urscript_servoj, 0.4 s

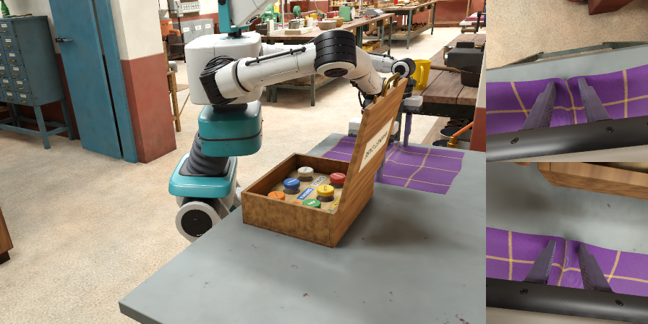R joints 109 29 -125 100 -77 62 2, 459 -146 13, 0 0 -100, -87 49 0, 41. L joints 88 11 -98 48 94 -82 -83, 609 122 13, 0 0 -100, 87 -49 0, 42. Torso joints 302. Base. Camera 197 -1284 538, -9 92 -38, 100 7 -6
servoj([1.8966, 0.5051, -2.1825, 1.7425, -1.3369, 1.0891, 0.0280]) # right
rq_move(173) # right
servoj([1.5319, 0.1948, -1.7180, 0.8327, 1.6434, -1.4313, -1.4417]) # left
rq_move(171) # left
set_torso([0.302])
set_base([0.000, 0.000, 0.0000])

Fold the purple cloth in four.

servoj([1.8953, 0.5094, -2.1809, 1.7314, -1.3342, 1.0935, 0.0135]) # right
rq_move(193) # right
servoj([1.5312, 0.1727, -1.7126, 0.7921, 1.6434, -1.4364, -1.4602]) # left
rq_move(211) # left
set_base([0.000, 0.000, -0.0001])
